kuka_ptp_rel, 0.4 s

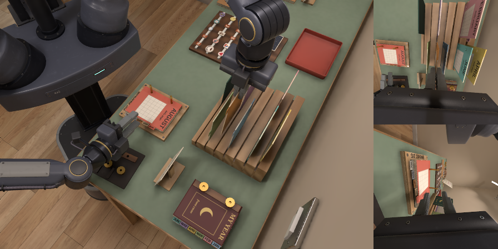R joints 38 92 51 94 -16 47 -24, 367 71 891, -39 90 -22, -21 15 97, 28. L joints 4 36 -2 74 -18 72 -65, 543 297 1054, -4 -2 -100, 91 40 -5, 2. Torso joints 582. Base. Camera 827 -42 1654, -41 26 -87, 56 83 -1

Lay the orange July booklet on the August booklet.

R: PTP_REL {A1 3.56, A2 0.35, A3 7.15, A4 1.13, A5 -0.80, A6 3.99, A7 -9.91}
R: GRIP(25.0)
L: PTP_REL {A1 -2.09, A2 -0.84, A3 1.42, A4 -5.59, A5 3.66, A6 15.40, A7 0.86}
L: GRIP(0.0)
